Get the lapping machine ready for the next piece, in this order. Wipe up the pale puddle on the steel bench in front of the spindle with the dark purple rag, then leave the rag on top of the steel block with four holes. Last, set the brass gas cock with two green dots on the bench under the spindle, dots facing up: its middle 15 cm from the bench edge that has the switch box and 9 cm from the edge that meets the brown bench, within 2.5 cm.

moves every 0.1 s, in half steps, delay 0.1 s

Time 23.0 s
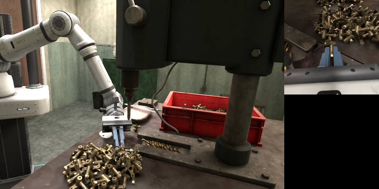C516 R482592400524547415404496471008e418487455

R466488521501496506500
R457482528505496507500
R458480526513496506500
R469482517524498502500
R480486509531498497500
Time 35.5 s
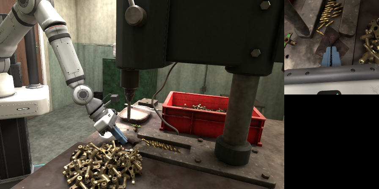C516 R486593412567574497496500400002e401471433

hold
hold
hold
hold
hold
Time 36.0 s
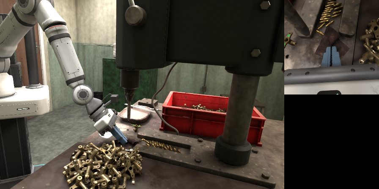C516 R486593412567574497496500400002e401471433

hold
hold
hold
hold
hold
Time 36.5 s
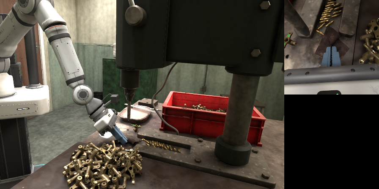C516 R486593412567574497496500400002e401471433

hold
hold
hold
hold
hold
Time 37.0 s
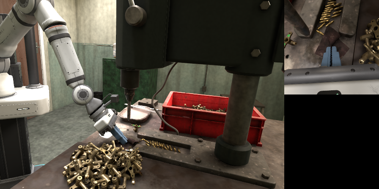C516 R486593412567574497496500400002e401471433

hold
hold
hold
hold
hold
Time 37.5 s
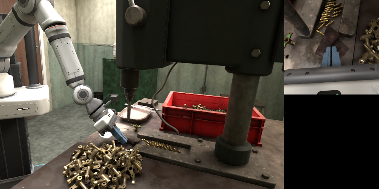C516 R486593412567574497496500400002e401471433

hold
hold
hold
hold
hold
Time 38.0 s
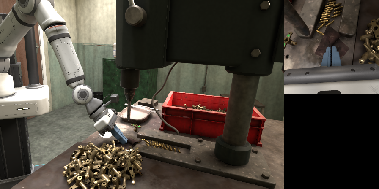C516 R486593412567574497496500400002e401471433

hold
hold
hold
hold
hold
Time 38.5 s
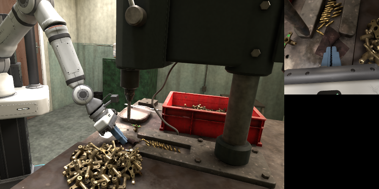C516 R486593412567574497496500400002e401471433

hold
hold
hold
R491502507500498502500
R473504520501494508500
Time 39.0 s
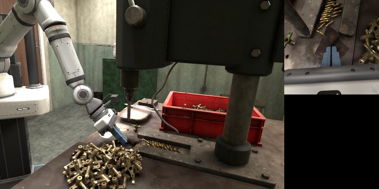C516 R486593412567575498497500400002e401470433

R456504534500488516500
R447504538499486520500
R445506542498484524500
R443506542498482526500
R443506542498480528500
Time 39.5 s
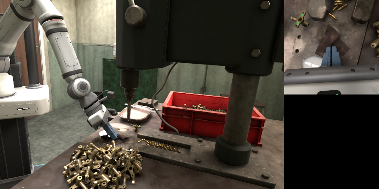C516 R473593422552585504510499400002e397464437

R445508540497478530500
R454508533498484524500
R466506525498492514500
R478506527
R489506531
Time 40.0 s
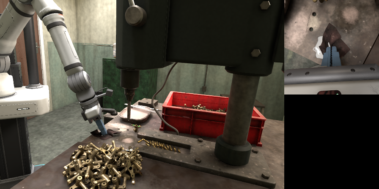C516 R462594430538592508521499402002e395460441

R499504532
R511504532502500500500
R522504526
R528504514
R530504501
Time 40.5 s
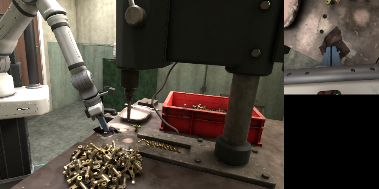C516 R465594436538592508521500402002e397460445

R530504488
R524504477
R513502470
R499502465
R489502466
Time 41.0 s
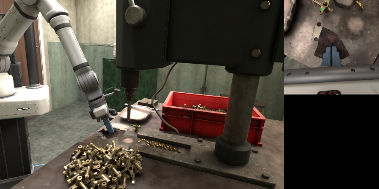C516 R470594431538592508521500402002e398462442

R478502474
R470504485
R468504497
R470504512
R478504525
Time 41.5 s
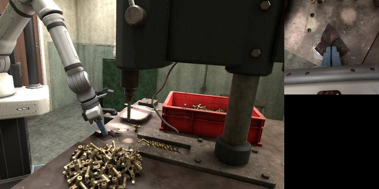C516 R463594428538592508521500402002e395460440

R486504536
R500504538
R515504537
R526504528
R534504517
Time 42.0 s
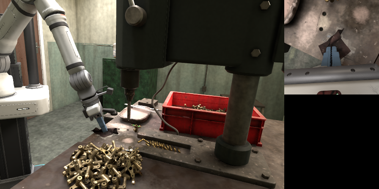C516 R464594437538592508521500402002e396459445

R536504502
R534504487
R527504472
R514502462
R499502457
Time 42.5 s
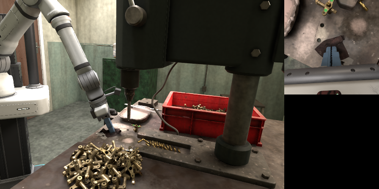C516 R470594433538592508521500402002e398463443

R486502461
R474502470
R464504482
R462504498
R465504515
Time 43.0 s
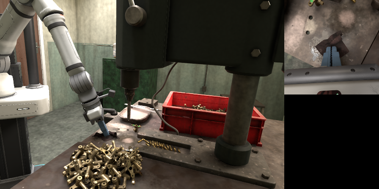C516 R464594427538592508521500402002e395461439

R475504529
R486504540
R501504545
R516504543
R529504533
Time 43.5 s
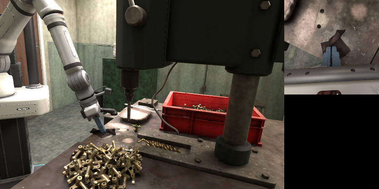C516 R462594436538592508521500402002e395459444

R538504518
R535504508
R520504503
hold
hold
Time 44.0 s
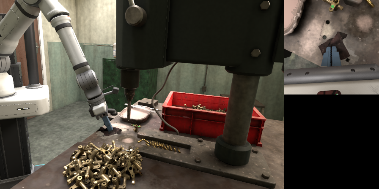C516 R468594438538592508521500402002e398461446

R504504499
R518504489
R528502476
R524502461
R509504453
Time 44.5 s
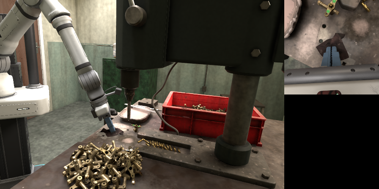C516 R471594434538592508521500402002e399463444

R491504454
R476502460
R464502472
R457502487
R458502510
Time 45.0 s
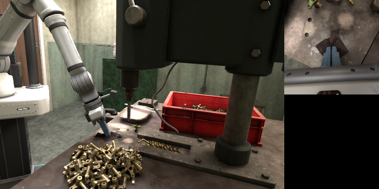C516 R465594426538592509521500402002e396461439

R464504525
R478504539
R493504547
R510504550
R525504544
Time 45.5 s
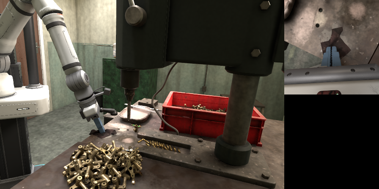C516 R461594435538592508521500402002e395459444

R540504530
R547504513
R546504491
R541502472
R527502458
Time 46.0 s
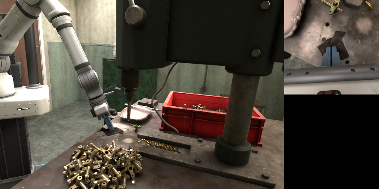C516 R471594436538592508521500402002e399462445

R510502449
R490502448
R473502453
R458502469
R452502486
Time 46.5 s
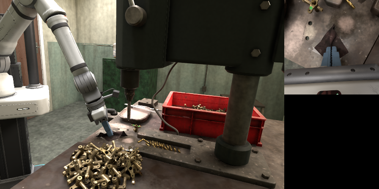C516 R467594425538592509521500402002e397462439

R454502509
R461504528
R477504547
R491504555
R512504554
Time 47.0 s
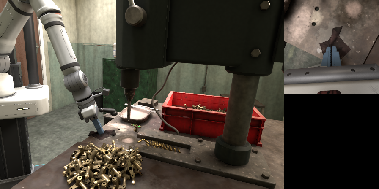C516 R459594433538592508521500402002e394458443

R531504547
R546504531
R551504512
R548502489
R543502470
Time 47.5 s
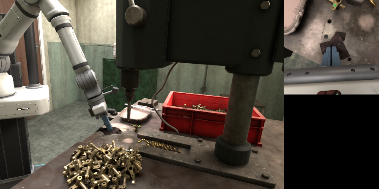C516 R469594438538592508521500402002e398461446

R527502456
R508502447
R488502446
R473502451
R458502469
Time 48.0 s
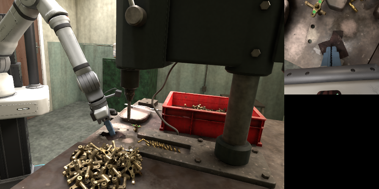C516 R470594426538592509521500402002e398463439

R451502488
R452502511
R459504530
R477504547
R493504556
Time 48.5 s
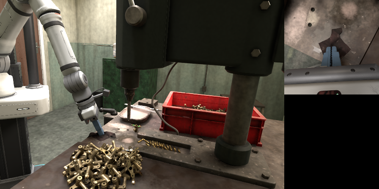C516 R459594430538592508521500402002e394459441

R514504555
R527504547
R522504528
R510504512
hold
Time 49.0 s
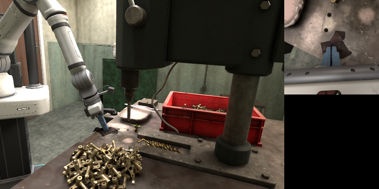C516 R463594439538592508521500402002e396459446

hold
R505484507
R506462511
R511438518500498500500
R514426525500496500500
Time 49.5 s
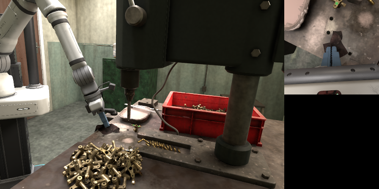C516 R464587441538592508522500402002e392455449

R527424535500490502500
R536430540500486502500
R546444546500480502500
R548456546500478502500
R541470539500482502500
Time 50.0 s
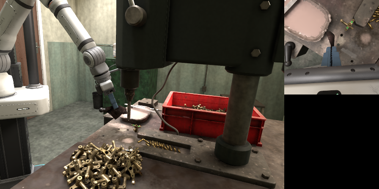C516 R474570452535593513535500406002e388450455

R528480529500486500500
R514490514
hold
hold
hold
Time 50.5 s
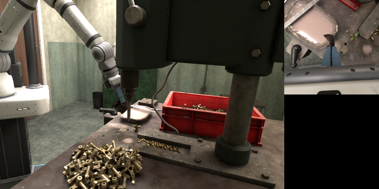C516 R478567456534593515541500409002e389451457

hold
hold
hold
hold
hold
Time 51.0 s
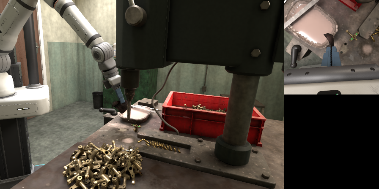C516 R478567455534593515541500409002e389451457

hold
hold
hold
hold
hold
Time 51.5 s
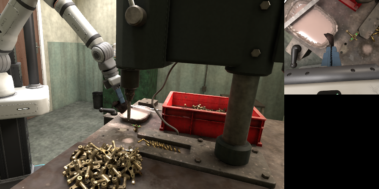C516 R478567455534593515541500409002e389451457

R509500522500496500500
R519500545500492500500
R530500569500488500500
R535500584500486498500
R540500593502484498500
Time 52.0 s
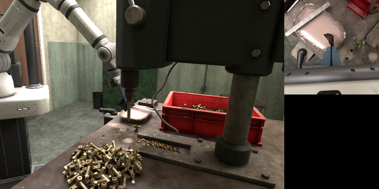C516 R483568469533593518548500412002e393453462

R542500598502484498500
R542500598500484498500
R542500598500484498500
R542498596502484498500
R542498596502482498500
